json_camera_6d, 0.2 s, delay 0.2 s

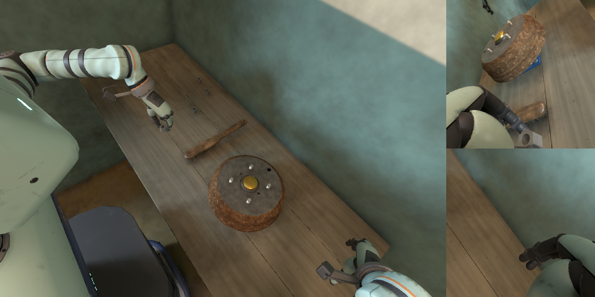R 259 244 472, -10 57 82, 67 -57 48, 81, tips 13 -8 104, 18 86 105, 3 86 106. L -180 -65 659, -11 56 82, -92 -38 13, 7, tips 13 -26 104, 13 -53 105, 6 -38 53. Base. Camera 632, 10 -57 -82
{"right": {"position": [0.259, 0.244, 0.472], "rotation": [-0.739, -0.591, 0.323, 0.667, -0.574, 0.476], "gripper": 0.081, "thumb": [0.013, -0.008, 0.104], "index": [0.018, 0.086, 0.105], "middle": [0.003, 0.086, 0.106]}, "left": {"position": [-0.180, -0.065, 0.659], "rotation": [-0.384, 0.735, -0.558, -0.917, -0.376, 0.135], "gripper": 0.007, "thumb": [0.013, -0.026, 0.104], "index": [0.013, -0.053, 0.105], "middle": [0.006, -0.038, 0.053]}, "base": [0.000, 0.000, 0.000]}

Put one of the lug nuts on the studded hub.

{"right": {"position": [0.259, 0.244, 0.472], "rotation": [-0.740, -0.591, 0.321, 0.666, -0.574, 0.477], "gripper": 0.081, "thumb": [0.013, -0.008, 0.104], "index": [0.018, 0.086, 0.105], "middle": [0.003, 0.086, 0.105]}, "left": {"position": [-0.103, -0.020, 0.617], "rotation": [-0.554, 0.650, -0.521, -0.826, -0.506, 0.247], "gripper": 0.000, "thumb": [0.014, -0.031, 0.102], "index": [0.014, -0.047, 0.103], "middle": [0.005, -0.038, 0.054]}, "base": [0.000, 0.000, 0.000]}
